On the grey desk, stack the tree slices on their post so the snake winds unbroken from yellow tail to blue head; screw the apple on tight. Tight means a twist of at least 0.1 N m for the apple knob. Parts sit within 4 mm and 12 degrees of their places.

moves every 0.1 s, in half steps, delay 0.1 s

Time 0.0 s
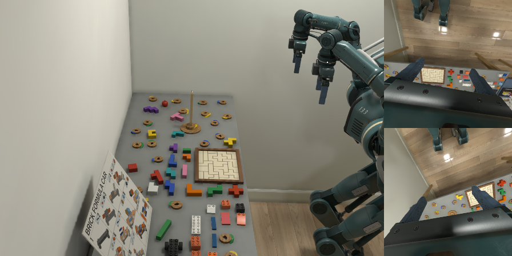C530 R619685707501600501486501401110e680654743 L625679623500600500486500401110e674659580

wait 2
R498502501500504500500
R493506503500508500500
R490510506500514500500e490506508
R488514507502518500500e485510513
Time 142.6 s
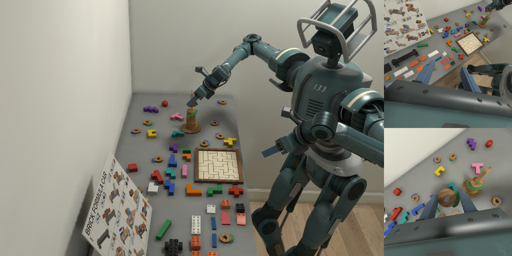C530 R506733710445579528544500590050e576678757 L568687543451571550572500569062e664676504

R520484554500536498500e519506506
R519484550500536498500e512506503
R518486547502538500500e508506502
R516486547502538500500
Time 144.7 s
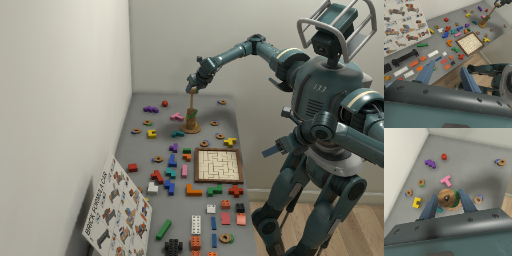C530 R507732740468579553585499553051e581678759 L568687543451571550572500569062e664676504

R500532500
R500544500
R500564500
R502578500
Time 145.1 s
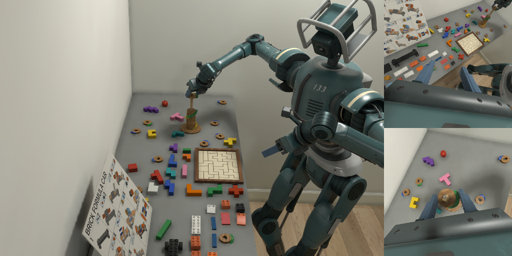C530 R507739739468579553585499553051e580678758 L568687543451571550572500569062e664676504

R500570500
R500552500
R502532500
R500518500
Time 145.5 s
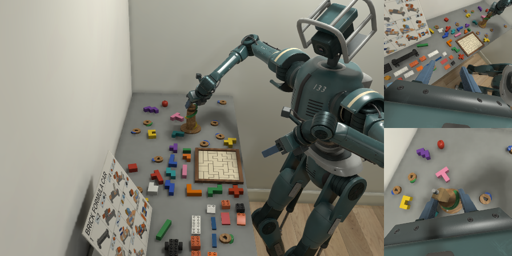C530 R507754740468579553585499553051e575678756 L568687543451571550572500569062e664676504

hold
hold
hold
R502500500500500500516
R501498496
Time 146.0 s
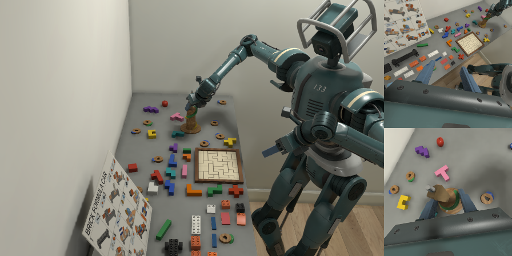C530 R507756740468579553585499553051e574678756 L568687543451571550572500569062e664676504

R504486482500498500500
R502474464500496500500
R494472439502496500500
R481478415504494501500
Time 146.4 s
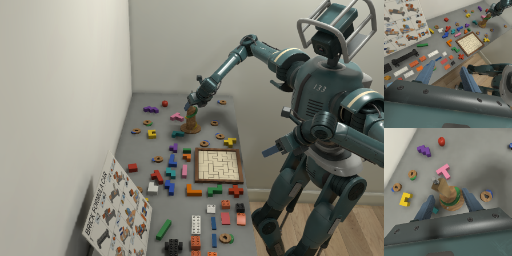C530 R508753736467579552584499554067e573678756 L568687543451571550572500569062e664676504

R467486404503492503500e422502457
R460496407501490502500e418498446
R456502406501488502497
R454508407504488501500
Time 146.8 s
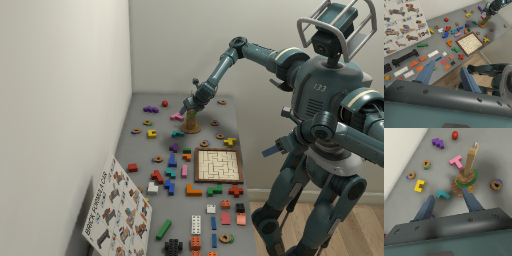C530 R501750716463577552581499559067e558679747 L568687543451571550572500569062e664676504

R452510407502486500500
R452512407501484502500
R451514409501484502500
R451514409501482502500e453506428
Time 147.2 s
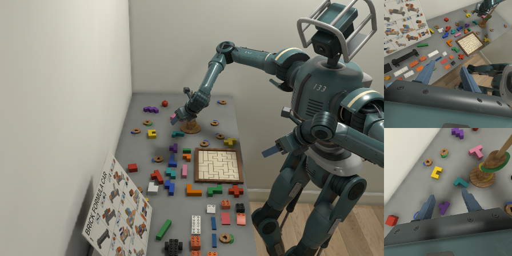C530 R491752696457576549574499567064e543680732 L568688543451571550572500570062e664676504

R451516409501480502500e459504427
R452514407501478504500
R454516407501478504500
R454518407501476502500
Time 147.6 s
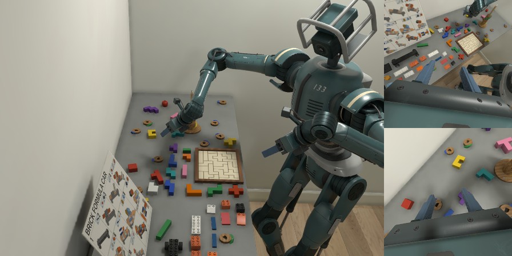C530 R480756676449574543564499577064e533682715 L568687543451571550572500569062e664676504

R456518406501476502500
R456518406501474504500
R457516404501474504500
R458518404501472504500e493514422
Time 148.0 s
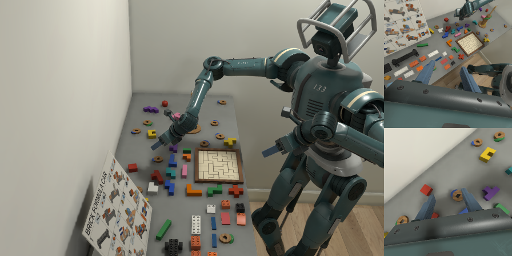C530 R470760655440572534549499587064e529686698 L568687543451571550572500569062e664676504

R459518402501472504500
R461518403501472504500
R465522402499470504500
R466522400499468504500
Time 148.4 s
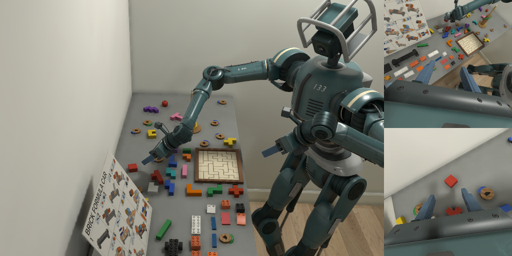C530 R461764634433570522530499595064e528691681 L568687543451571550572500569062e664676504

R469526403501468504500
R472528407501468506500
R481528432499472504500
R490524463499478504500
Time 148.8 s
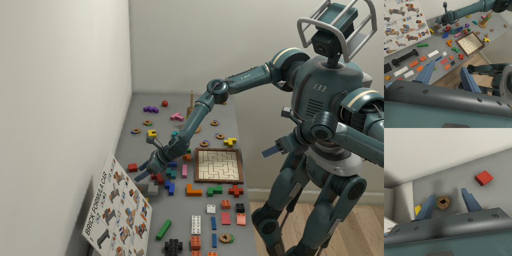C530 R454770612427568506507499600064e533698663 L568688543451571550572500570062e664676504

R495516487
R499506496
hold
hold
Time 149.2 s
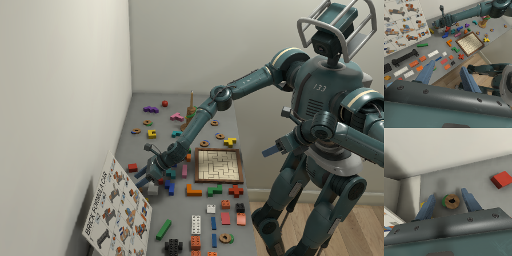C530 R452773607426567499497499600064e536701659 L568687543451571550572500569062e664676504

hold
hold
R500522500
R500542500
R502546500
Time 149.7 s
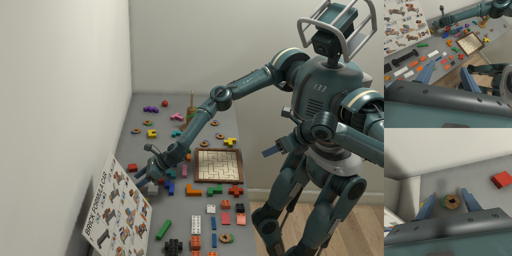C530 R452774607426567499498499600064e536703658 L568687543451571550572500569062e664676504

R500536500
R500524500
R500510500
hold
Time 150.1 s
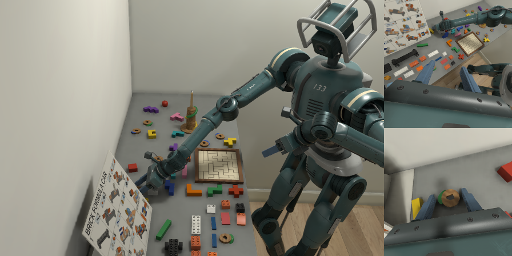C530 R453783607426567498497499600064e543709651 L568687543451571550572500569062e664676504

hold
R500500498500498500480
hold
R500500500500500500500
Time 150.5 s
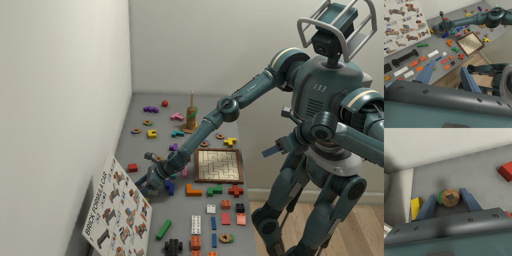C530 R453783607426567498497499600058e543710651 L568687543451571550572500569062e664676504

hold
hold
hold
R497478497500496500500
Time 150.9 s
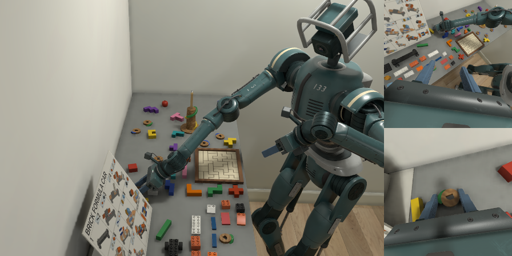C530 R452783607426567498497499600050e543710651 L568687543451571550572500569062e664676504

R491452494500490500500
R481424492500482500500
R481406485500474500500
R487400485500466500500
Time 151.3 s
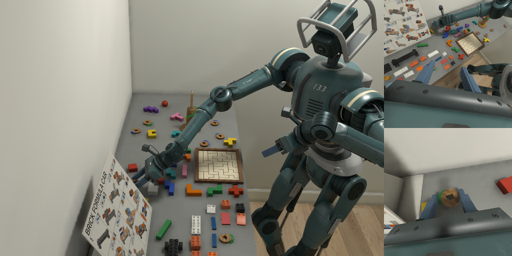C530 R450771605426567491487499599050e536702659 L568687543451571550572500569062e664676504

R499406487500464498500e467428564
R512416493500462498500
R528426496500462500500
R539436501498462500500
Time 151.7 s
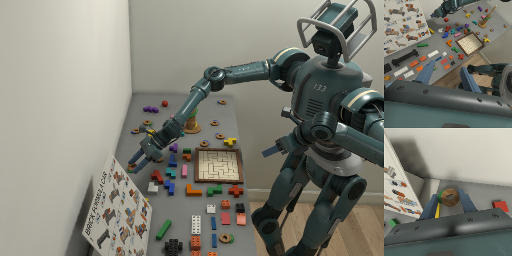C530 R451751603432568472460499592050e528687674 L568687543451571550572500569062e664676504

R550438505498462500500
R560446508500464500500
R567450511500462500500e507454569
R575454515500462498500
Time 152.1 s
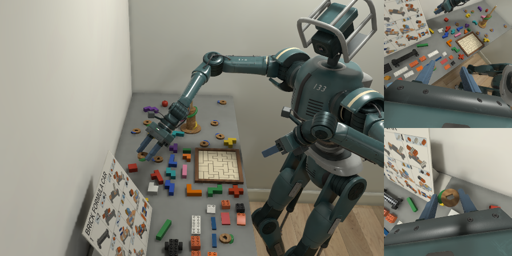C530 R463738604443567453436499577050e527677691 L568687543451571550572500569062e664676504

R582456519500462498500
R589458523500462498500
R595462526500462498500
R598464527500462500500e527476568
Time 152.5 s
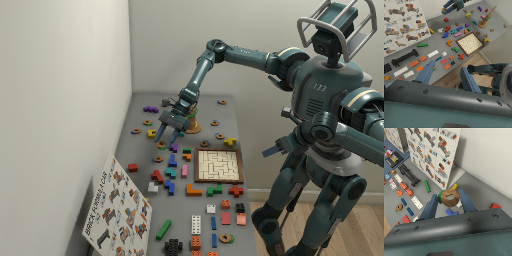C530 R481728609459568439417500556050e531669707 L568688543451571550572500569062e664676504

R600466527500464500500e530478564
R602468530500464498500
R604468530500464498500
R603470532500464498500
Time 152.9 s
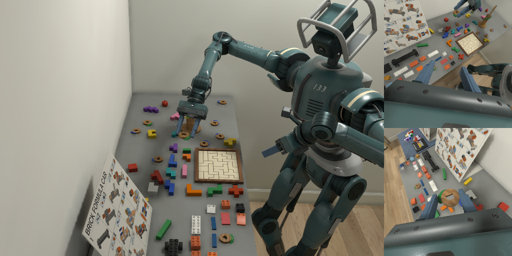C530 R503720615477567430405500531050e537665721 L568687543451571550572500569062e664676504

R601472532500466498500
R599474533500464500500
R587476530502464500500e530504538
R561484522502468499500
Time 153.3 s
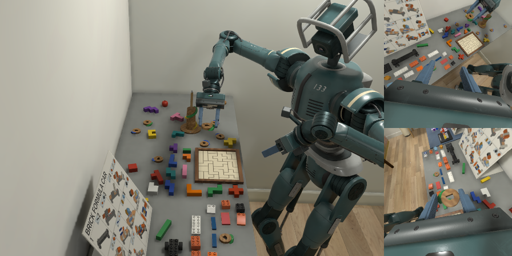C530 R525714622496567426400500506050e545667734 L568687543451571550572500569062e664676504

R532492512500478498500
R511498505500488498500
R502500500
hold
